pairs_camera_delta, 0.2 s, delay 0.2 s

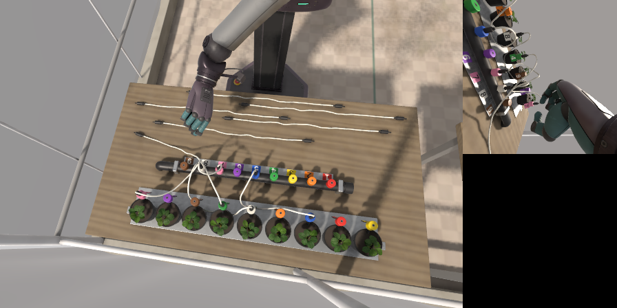R -122 -79 793, -57 54 62, 18 81 -55, 9, tips 18 30 106, 18 65 108, 6 43 75, -10 40 66, -21 39 60. Base. Camera 909, -7 -31 -95

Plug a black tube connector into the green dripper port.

position x=-103 y=-10 z=+52 rotation rx=+6.2 ry=+12.6 rz=+9.3 grip=+1 thumb thumb_x=+0 thumb_y=+0 thumb_z=+0 index index_x=+0 index_y=+0 index_z=+0 middle middle_x=+0 middle_y=+0 middle_z=-1 little little_x=-1 little_y=+0 little_z=-1 | base forward=+0 left=+0 turn_left=+0.0
